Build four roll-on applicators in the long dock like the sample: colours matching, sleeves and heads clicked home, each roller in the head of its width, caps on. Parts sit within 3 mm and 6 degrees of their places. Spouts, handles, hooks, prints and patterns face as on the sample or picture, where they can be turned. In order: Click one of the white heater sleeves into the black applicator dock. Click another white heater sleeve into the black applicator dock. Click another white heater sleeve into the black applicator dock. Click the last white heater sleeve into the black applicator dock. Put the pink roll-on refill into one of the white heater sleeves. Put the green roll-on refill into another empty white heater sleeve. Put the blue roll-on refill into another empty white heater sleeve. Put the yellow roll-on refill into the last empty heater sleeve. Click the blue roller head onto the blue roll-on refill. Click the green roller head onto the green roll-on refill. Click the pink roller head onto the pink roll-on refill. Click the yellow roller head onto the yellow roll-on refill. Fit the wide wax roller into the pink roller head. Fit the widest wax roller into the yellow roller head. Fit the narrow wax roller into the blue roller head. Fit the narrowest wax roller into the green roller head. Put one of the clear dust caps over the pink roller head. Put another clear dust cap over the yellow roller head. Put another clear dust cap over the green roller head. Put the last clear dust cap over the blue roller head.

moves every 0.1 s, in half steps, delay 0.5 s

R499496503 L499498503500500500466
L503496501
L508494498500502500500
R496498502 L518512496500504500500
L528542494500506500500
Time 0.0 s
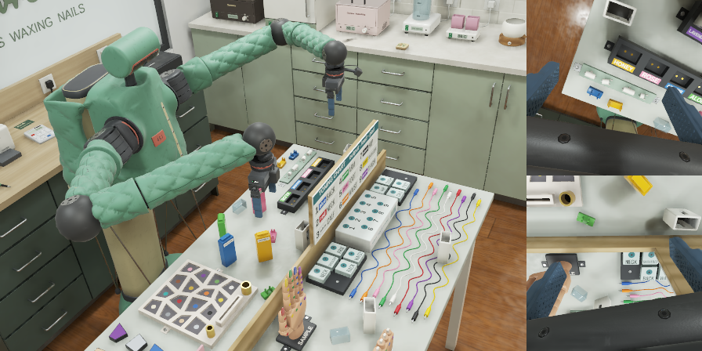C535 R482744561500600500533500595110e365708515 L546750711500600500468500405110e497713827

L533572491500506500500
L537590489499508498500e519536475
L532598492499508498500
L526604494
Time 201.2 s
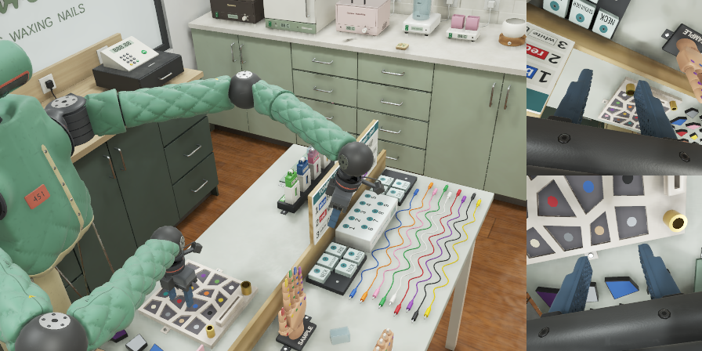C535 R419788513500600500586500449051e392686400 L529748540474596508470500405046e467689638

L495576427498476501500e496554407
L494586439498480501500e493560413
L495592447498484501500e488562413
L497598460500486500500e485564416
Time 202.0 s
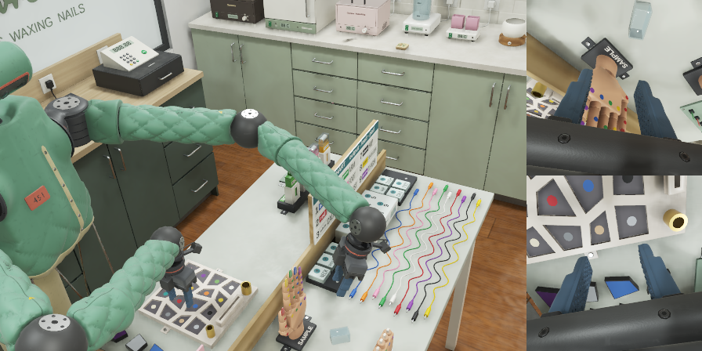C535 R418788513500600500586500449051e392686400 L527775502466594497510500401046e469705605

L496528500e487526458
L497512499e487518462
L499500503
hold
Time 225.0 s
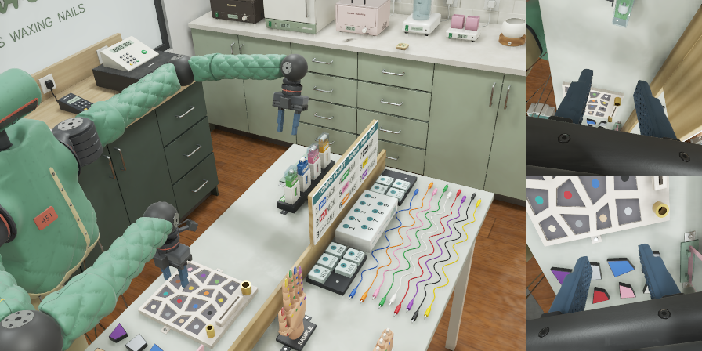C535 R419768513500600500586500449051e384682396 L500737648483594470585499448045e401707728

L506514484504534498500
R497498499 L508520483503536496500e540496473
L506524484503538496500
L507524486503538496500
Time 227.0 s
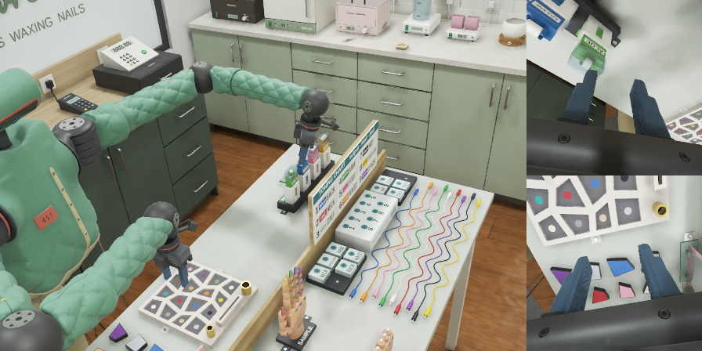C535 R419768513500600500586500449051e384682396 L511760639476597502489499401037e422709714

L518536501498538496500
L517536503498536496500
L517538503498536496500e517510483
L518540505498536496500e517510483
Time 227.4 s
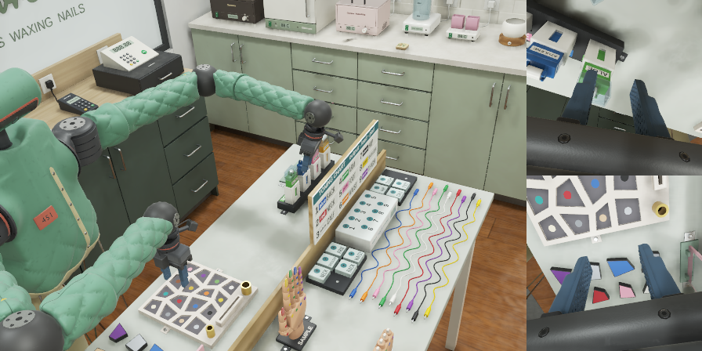C535 R419768513500600500586500449051e384682396 L514768639480598507462499407037e424711712

L518540505496536495500e518510483
L518544505496536497500
L520548506496538497500
L520552506498536496500
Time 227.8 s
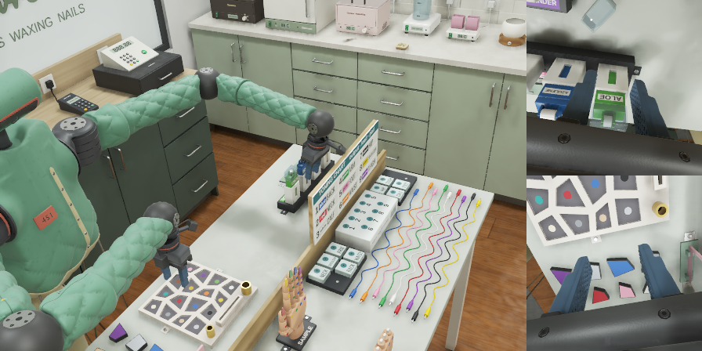C535 R419768513500600500586500449051e384682396 L519777639485598512438500422037e426714710

L516556506498532496500
L511554506496526497500
L506542504497516499500
L503528501499508498500
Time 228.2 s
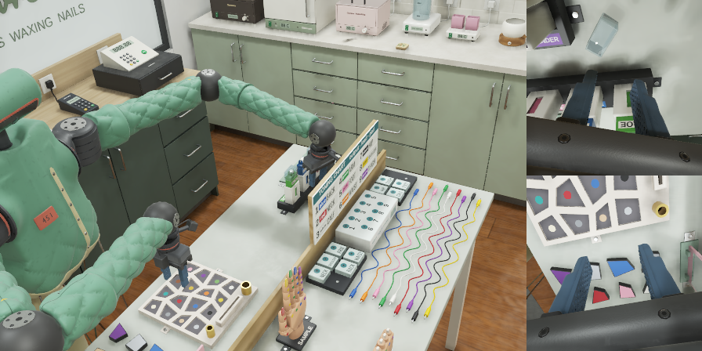C535 R419768513500600500586500449051e384682396 L523786640490599513419499441037e427715709

L499514498
L497502499
hold
hold
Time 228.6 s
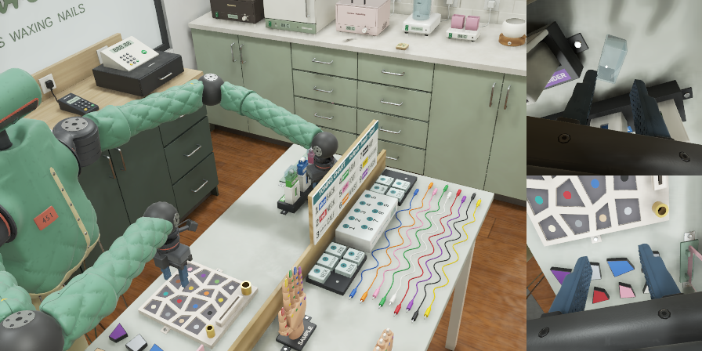C535 R419768513500600500586500449051e384682396 L527799642495599513407500462037e428719707

hold
hold
hold
hold
L498508501500502500500
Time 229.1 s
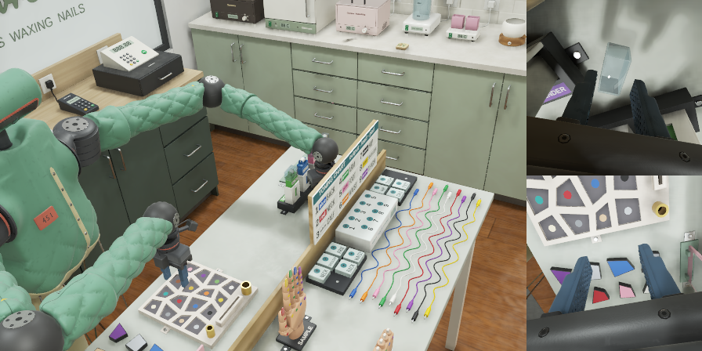C535 R419768513500600500586500449051e384682396 L528803642496599512406500465037e429721707

L499524503503504501500
L497534504503504501500
L498534501e516512482
L497528499
L497516499
L496506500
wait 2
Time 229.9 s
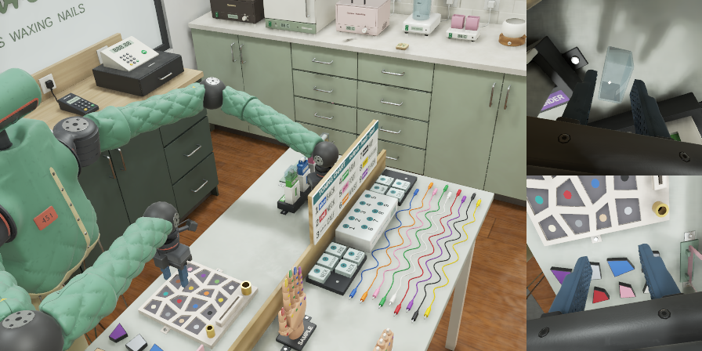C535 R419768513500600500586500449051e384682396 L528808643495599514406500467037e429722706

L497496499500500500486
hold
hold
hold
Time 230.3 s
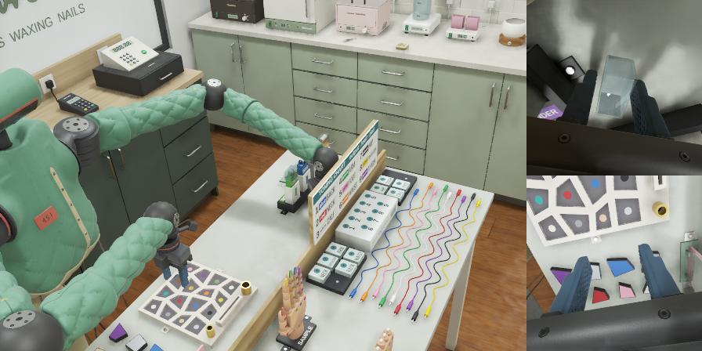C535 R419768513500600500586500449051e384682396 L528813643495599514405500467037e430723705

hold
L497494499499500498495
hold
L497496499
hold
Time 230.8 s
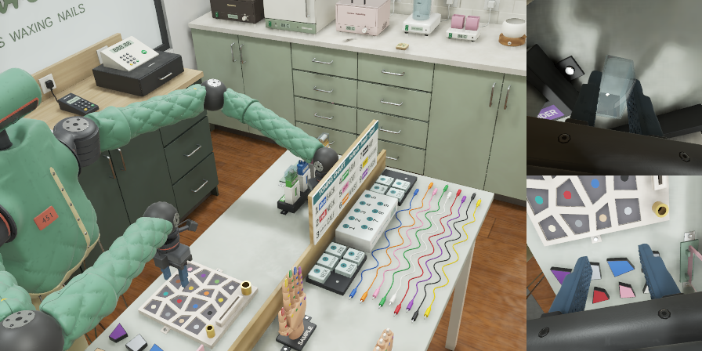C535 R419768513500600500586500449051e384682396 L528813643495599514405500467028e430723705

L499492498
L499474498
L497452499
L496426500500502500500
L493406503500506500500
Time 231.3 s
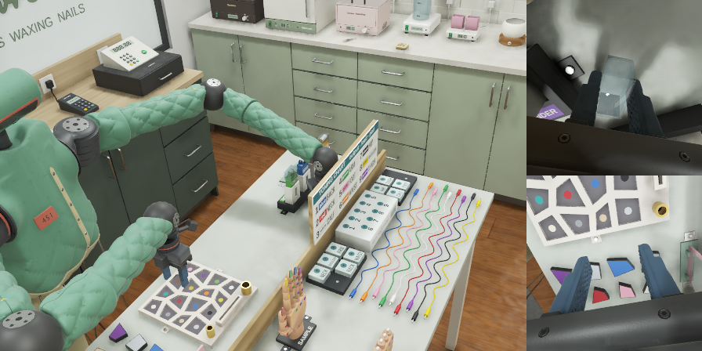C535 R419768513500600500586500449051e384682396 L528813643496599513405500467028e429723706

L488396512501512502500e496470506
L483394521501520502500e487466515
L479404525500530500500
L475418532500534500500
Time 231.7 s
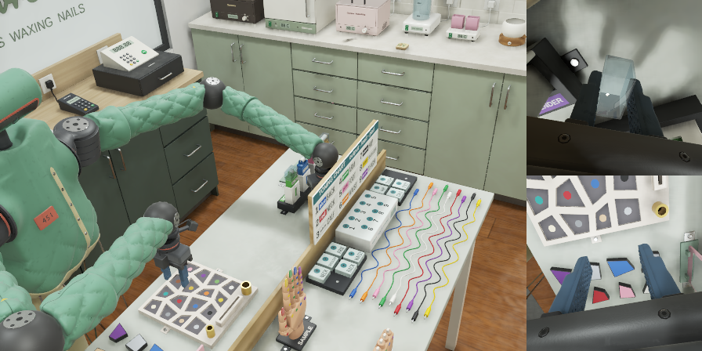C535 R419768513500600500586500449051e384682396 L528807643496599513405500468028e429722706

L474432534500536500500
L474444534500536500500
L474452534500536500500
L475458532500536500500
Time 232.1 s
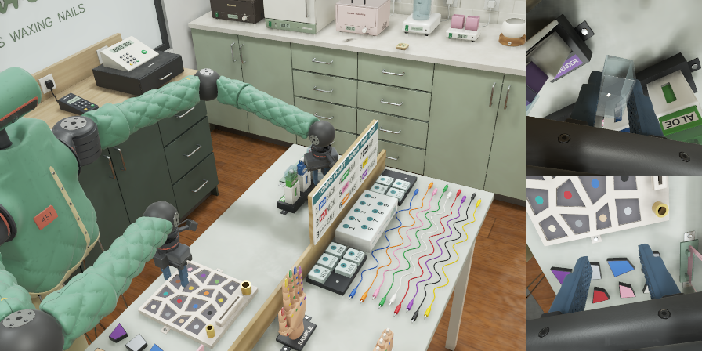C535 R418768513500600500586500449051e384681396 L526786646497599513402500479028e425715711

L475462532500536500500
L473466532500536500500
L473474532500536500500
L475482532500534500500
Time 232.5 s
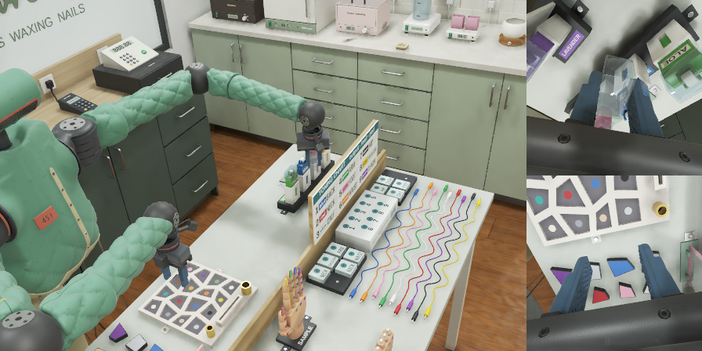C535 R418768513500600500586500449051e384682396 L521773653501599513400500506028e417711718

L480500527500530500500
L483516521500524500500
L488524512502516499500
L493522503
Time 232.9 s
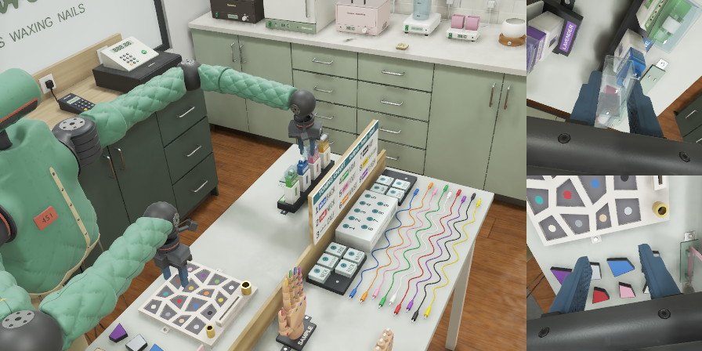C535 R419768513500600500586500449051e384682396 L516766661505599513405500532028e408710724

L496514500500502500500
hold
hold
hold
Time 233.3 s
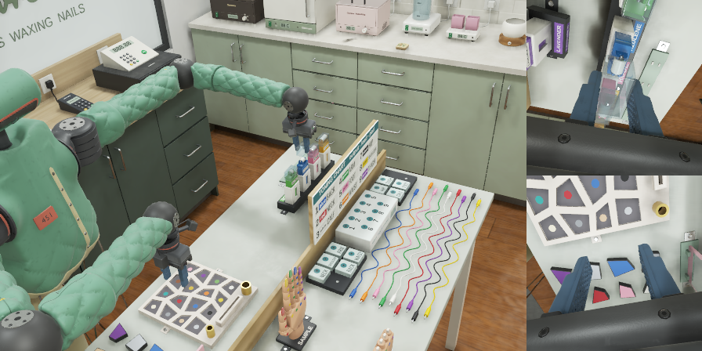C535 R418768513500600500586500449051e384682396 L512767666507599511414500551028e401710728

hold
hold
hold
L498502501
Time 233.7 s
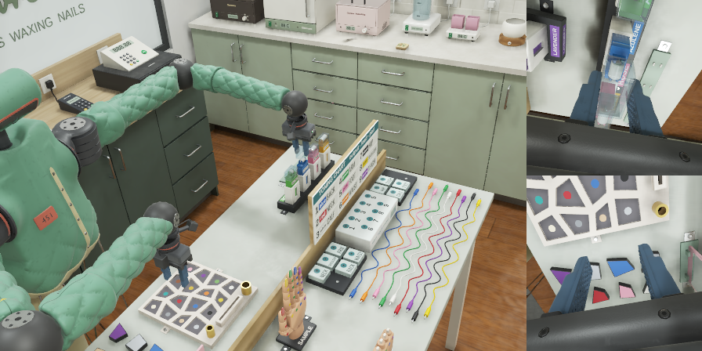C535 R419768513500600500586500449051e384682396 L512770667507599511415500552028e400710729

L496510502
L496516502
L497518499
L497518499
L497516499
L497512499
L497508499
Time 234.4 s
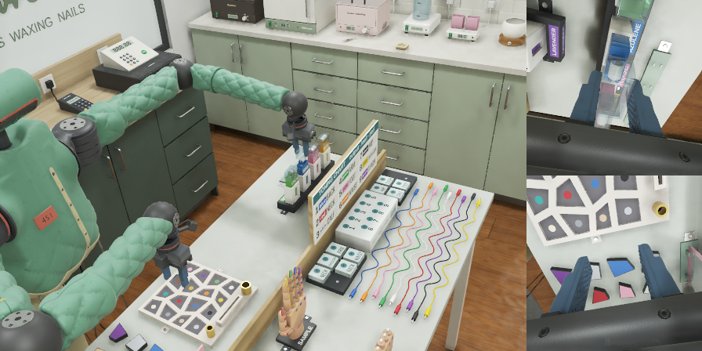C535 R419768513500600500586500449051e384682396 L512772667507599512415500552028e400711729

L497508499
L497512499
L497516499500500500504e516498492
L497524499
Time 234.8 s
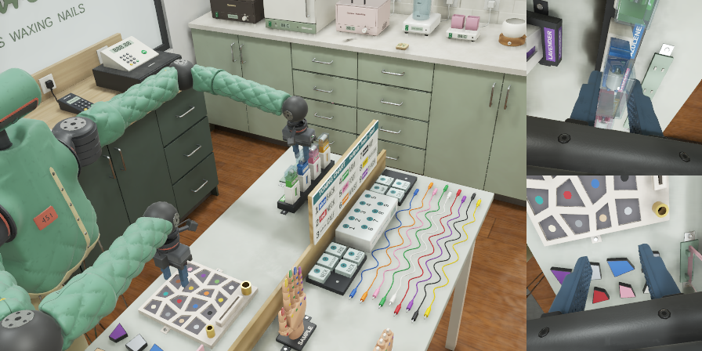C535 R419768513500600500586500449051e384682396 L512776667507599511415500552028e400711729

L500528500500500500500
L500516500
L498510501
hold
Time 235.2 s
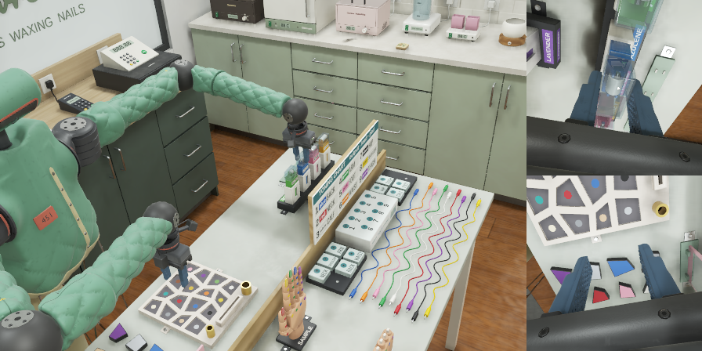C535 R418768513500600500586500449051e384682396 L512778667508599511415500552028e401712729

L498504501
L497498499
L497496499
hold
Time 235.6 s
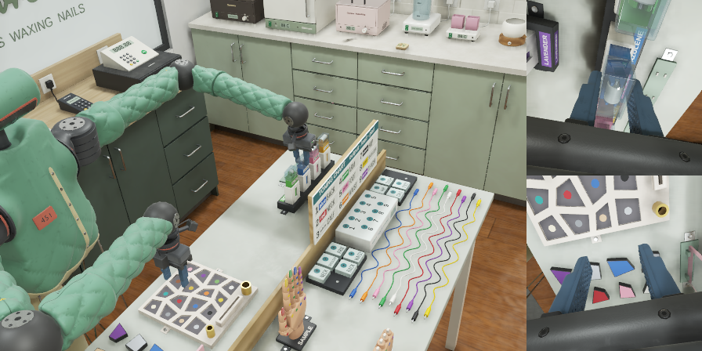C535 R419768513500600500586500449051e384682396 L512781667507599512415500552028e401711728

hold
hold
hold
hold
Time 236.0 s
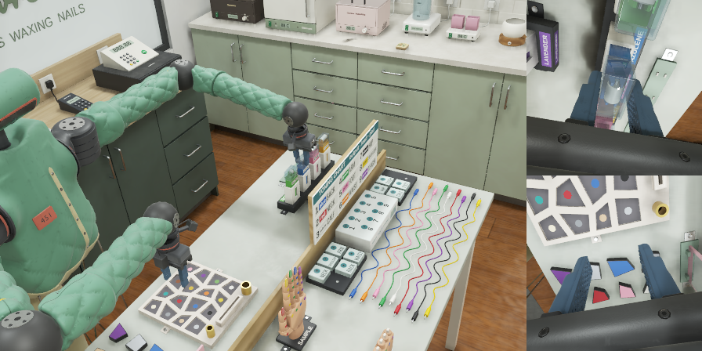C535 R419768513500600500586500449051e384682396 L512781667507599512415500552028e401711728

L497496499500500500518
hold
hold
hold
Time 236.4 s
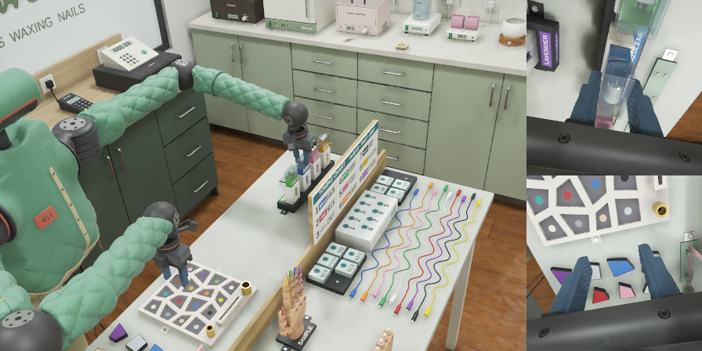C535 R419768513500600500586500449051e384682396 L512781667508599512415501552028e401711728

L497488499
L497468499
L496446500
L494426505
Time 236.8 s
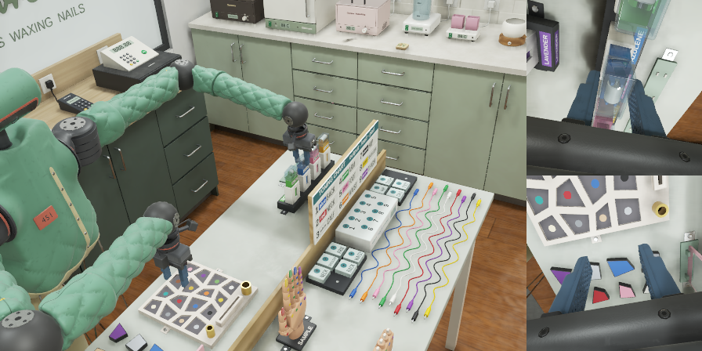C535 R419768513500600500586500449051e384682396 L512781667508599511415500552042e401711728

L491418518
L482426542
L475438565
L469452581
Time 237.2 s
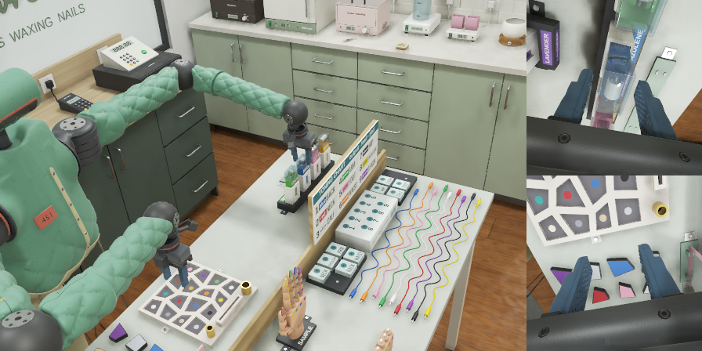C535 R419768513500600500586500449051e384682396 L512779667507599511415500552046e401711729

L467464586
L470478578
L477492559
L484508536
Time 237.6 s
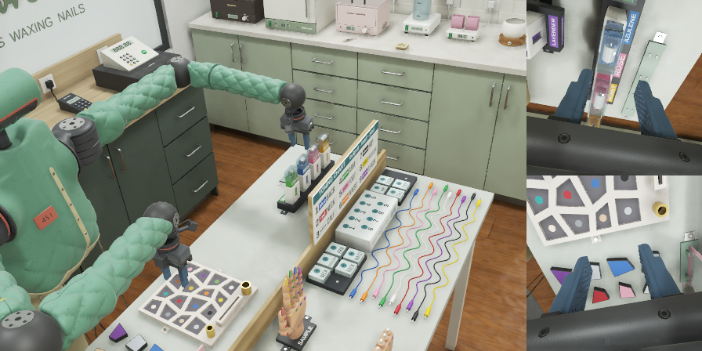C535 R419768513500600500586500449051e384682396 L510764672508599511415501552046e396709731

L492514515
hold
L497498499
hold
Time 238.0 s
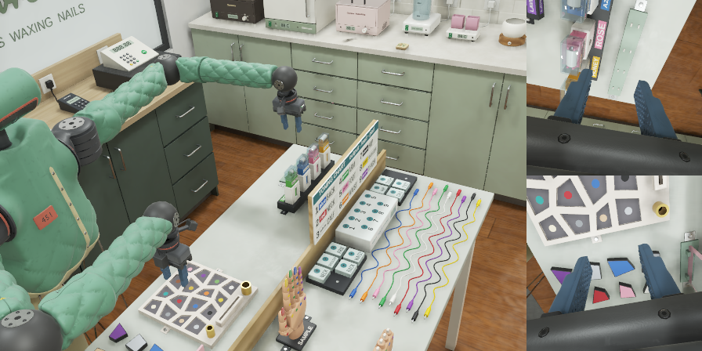C535 R418768513500600500586500449051e384682396 L504756689508599511415501552046e385708736

hold
hold
hold
hold
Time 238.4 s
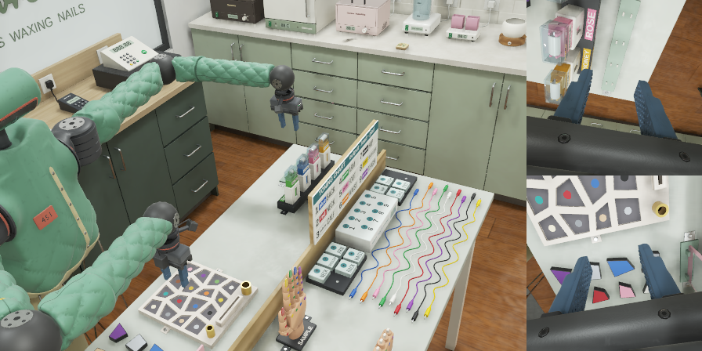C535 R419768513500600500586500449051e384682396 L502759694507599511415500552046e381708738

hold
hold
hold
hold
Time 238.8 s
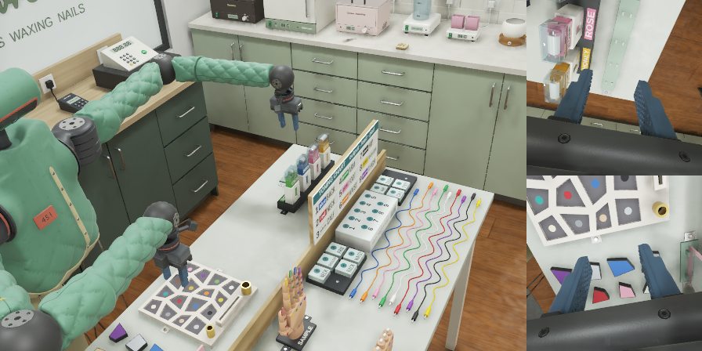C535 R419768513500600500586500449051e384682396 L502759694508599511415500552046e381708738

hold
hold
hold
hold
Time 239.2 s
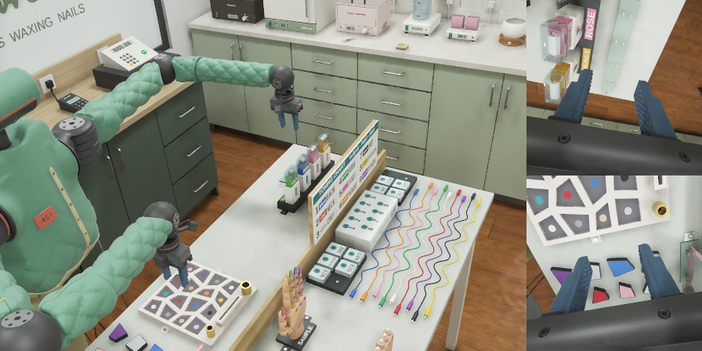C535 R419768513500600500586500449051e384682396 L502759694508599511415500552046e381708738

hold
hold
